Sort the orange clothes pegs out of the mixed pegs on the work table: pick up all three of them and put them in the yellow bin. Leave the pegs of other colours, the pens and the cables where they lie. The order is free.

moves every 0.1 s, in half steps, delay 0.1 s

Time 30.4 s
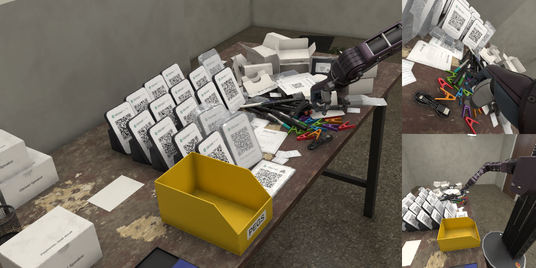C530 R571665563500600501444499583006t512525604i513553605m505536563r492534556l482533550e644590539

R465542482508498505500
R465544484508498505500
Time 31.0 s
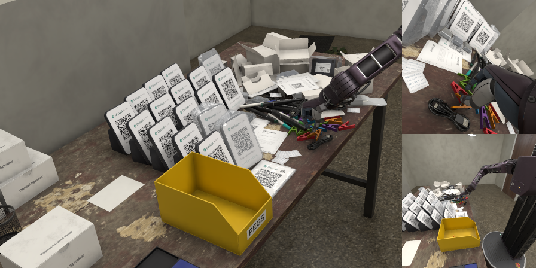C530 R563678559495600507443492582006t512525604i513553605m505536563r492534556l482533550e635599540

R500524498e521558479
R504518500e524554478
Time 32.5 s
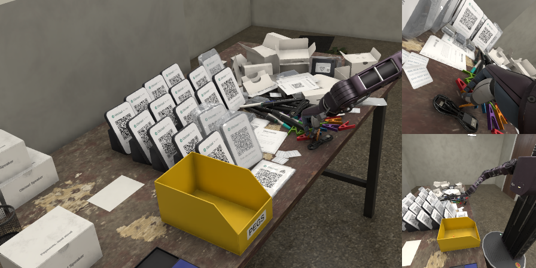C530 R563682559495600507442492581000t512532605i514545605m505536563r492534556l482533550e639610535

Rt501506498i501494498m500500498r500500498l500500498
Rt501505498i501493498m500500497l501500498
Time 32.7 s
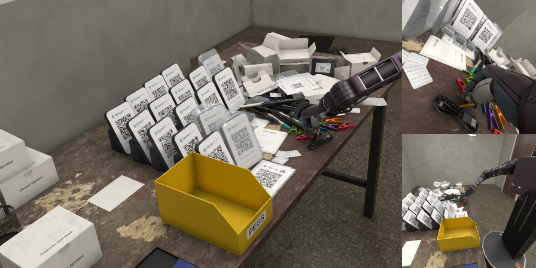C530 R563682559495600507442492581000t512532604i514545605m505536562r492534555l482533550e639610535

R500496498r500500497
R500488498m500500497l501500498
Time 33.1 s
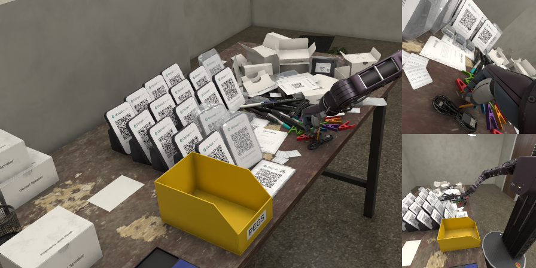C530 R563680559495600506442492581000t513532604i514543605m506536558r492534552l483533547e640609536

R500456498
R500450498m500501498r500501498l500501499
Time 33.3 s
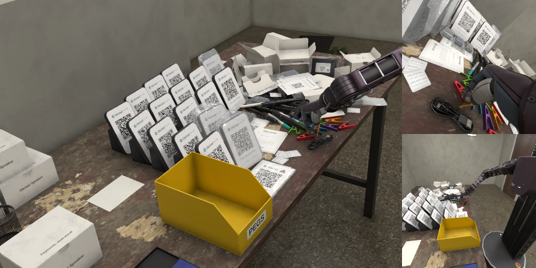C530 R563678559495600507442492581000t513532604i514544605m506536557r492534551l482533546e640608536

R500456498
hold
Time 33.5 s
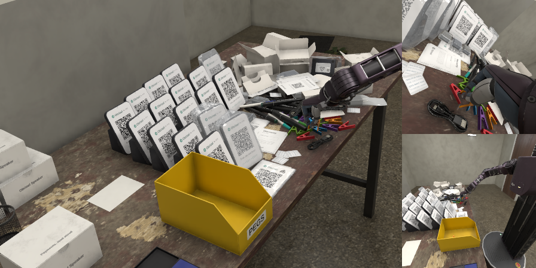C530 R563672559495600507442492581000t513532604i514544605m506537556r492534550l482534546e642604536

hold
hold
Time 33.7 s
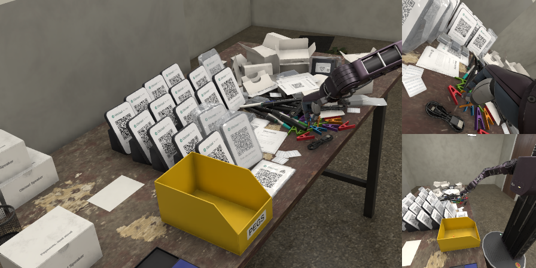C530 R563671559495600507442492581000t513532604i514544605m506537556r492534550l482534546e642604536

hold
R498498498
R491490489
R478474474
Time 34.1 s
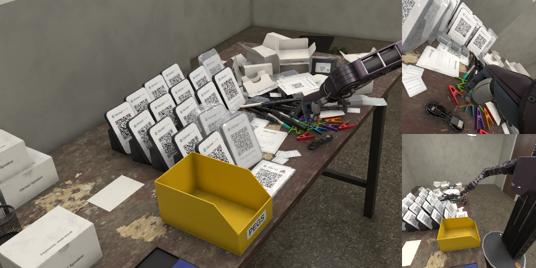C530 R563670559495600506442492581000t513532604i514544605m506537556r492534550l482534546e642604537

R461456455500498500500
R446442438500492498500
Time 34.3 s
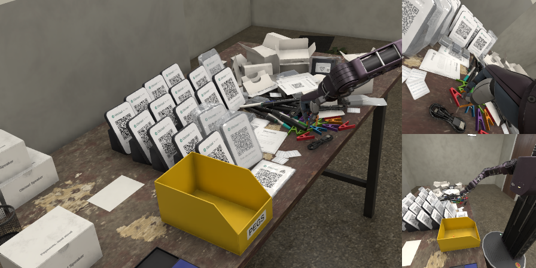C530 R559667555495600507442492581000t513532604i514544605m506537556r492534550l482534546e640604537

R437440428498486498500
R431440423498482498500
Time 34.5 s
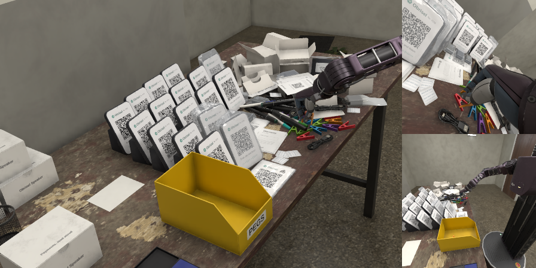C530 R553661548496600506439493579000t513532604i514544605m506537556r492534550l482534546e636605538

R429446421498482498500
R429450419498480498500e425500507
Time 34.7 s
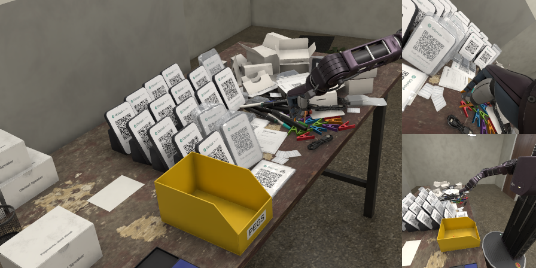C530 R548657543496600505435493576000t513532604i514544605m506537556r492534550l482534546e633605538

R428456415498480498500e415480510
R426462415498480498500e405464510
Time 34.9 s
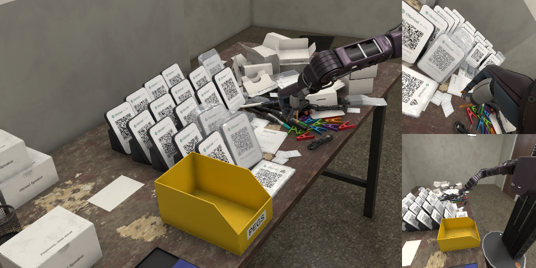C530 R540651533496600504429494570000t513532604i514544605m506537556r492534550l482534546e622605539

R424468413498480498500e398456503
R424474413498480498500e394452495
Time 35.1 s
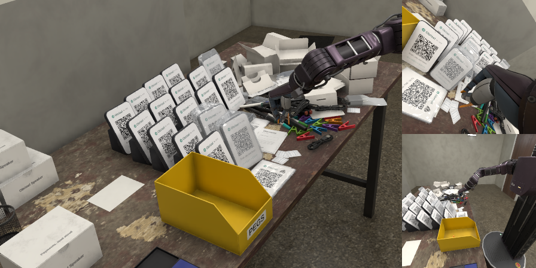C530 R532648525497600504424495565000t513532604i514544605m506537556r492534550l482534546e612601540

R422480410498480498500e395448489
R422486410498480498500e391444479
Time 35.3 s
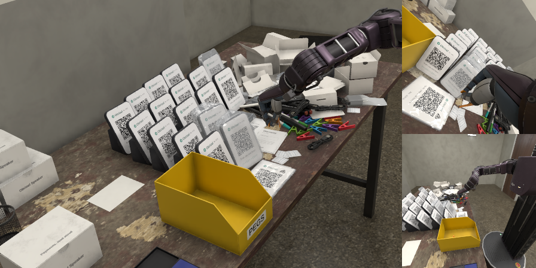C530 R525646516497600503420496560000t513532604i514544605m506537556r492534550l482534546e601595539

R424492411498480498500e394442469
R424494411498480498500e393438457
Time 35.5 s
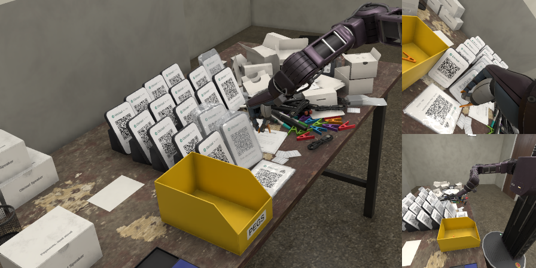C530 R517645507498600502416497554000t513532604i514544605m506537556r492534550l482534546e590590536

R424498411498480498500e399438449
R422498410498480498500
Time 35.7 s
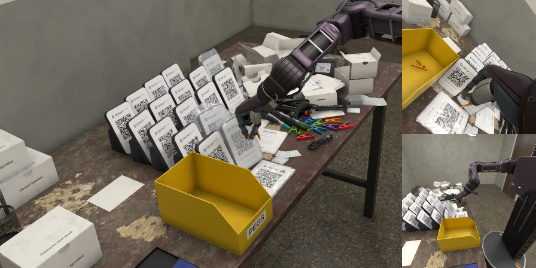C530 R510645499499600502413498549000t513532604i514544605m506537556r492534550l482534546e580584531

R422498410498480498500e416478438
R424500411498482500500e424496435
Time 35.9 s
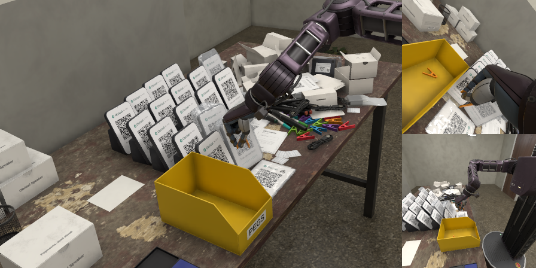C530 R504645493500600501410499544000t513532604i514544605m506537556r492534550l482534546e575582528

R428514415498486500500e431522431
R437542424500492500500
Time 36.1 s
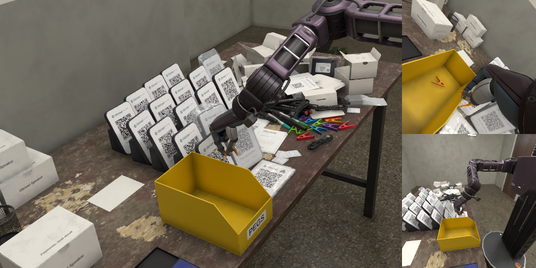C530 R496645484500600501408500539000t513532604i514544605m506537556r492534550l482534546e567581521

R452570441500496500500
R472596464
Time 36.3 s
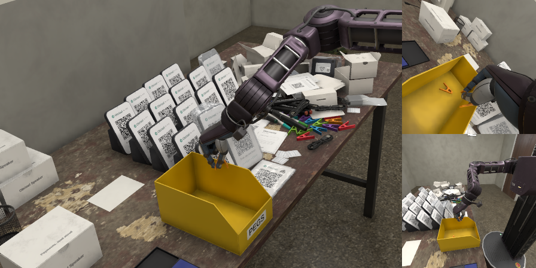C530 R489652476501600500407501536000t513532604i514544605m506537556r492534550l482534546e559588511

R489610485
R498612496
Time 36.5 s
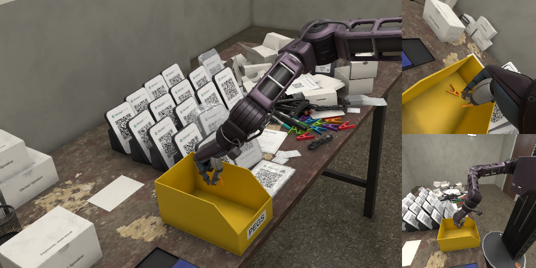C530 R488663474501600500407501536000t513532604i514544605m506537556r492534550l482534546e558595508

R502600500
R502586498
